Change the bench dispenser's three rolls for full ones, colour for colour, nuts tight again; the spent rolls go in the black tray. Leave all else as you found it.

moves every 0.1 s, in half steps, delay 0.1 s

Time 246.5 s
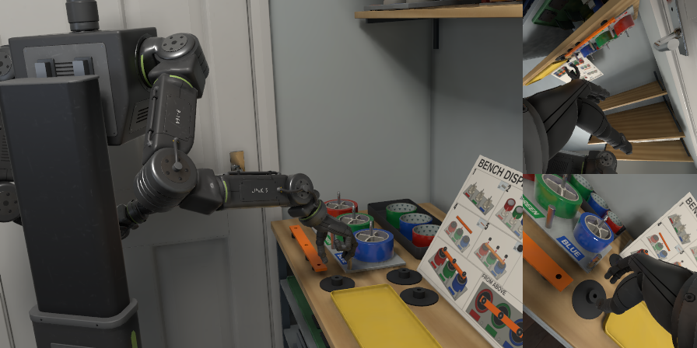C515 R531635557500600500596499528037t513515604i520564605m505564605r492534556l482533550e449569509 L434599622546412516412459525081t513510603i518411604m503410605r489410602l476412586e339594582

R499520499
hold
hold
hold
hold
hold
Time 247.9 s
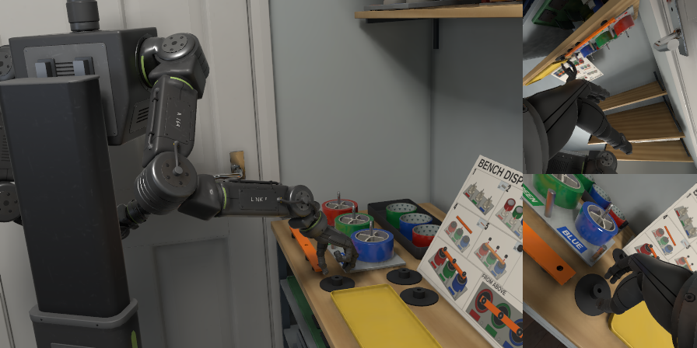C515 R531640556501600500596499528037t513515604i520564605m505564605r492534556l482533550e449571511 L435599622546412516412459525081t513510603i518411604m503410605r489410602l476412586e339594582

R504534507t500502500i500497500m500498500
R503532506t500504500i500497500m500498500
R500522503t501511498i499495499m500494499r500500498l501500498
Rt500502500i500499500m500499500r500500501l501500500
Rt500497500i500502500m500501500r500500501
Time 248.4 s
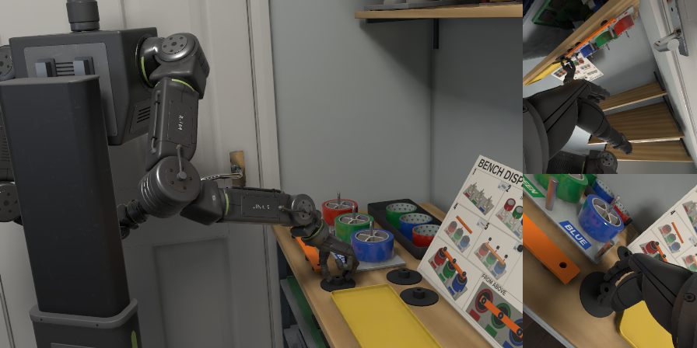C515 R531645557501600500596500528023t513523603i520558605m505559604r492534554l482533549e450574513 L435599622546413516413459525081t513510603i518411604m503410605r489410602l476412586e339594582

Rt499495502i500500501m500501501
Rt500497501i500496500m500501500l500500501
Rt500498500i500490500
Rt501509498i500497499m500496499r500500499l500500499
Rt500503500i500499500m500498500r500501500l500501500
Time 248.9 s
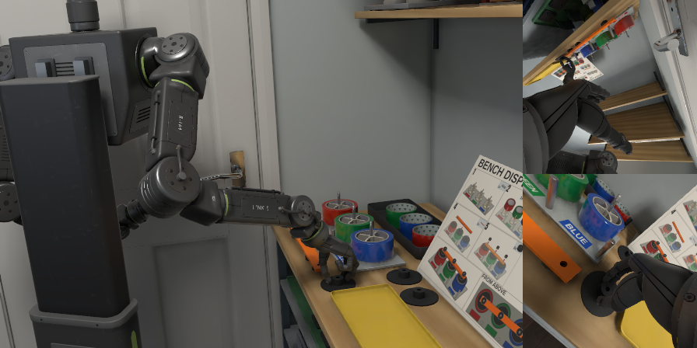C515 R531645557501600500596499528026t513519604i520554605m505560605r492534556l482533550e450574513 L435599622546412516412459525081t513510603i518411604m503410605r489410602l476412586e339594582

Rt500504500i500498500m500493500r500501500l500500501
Rt499497501i500501501m500496501l500500501
Ri500501500m500496500
Rt500506499i500498499m500499499r500499500l500500499
Rt501514497i499493498m500496498r500500498l500500498
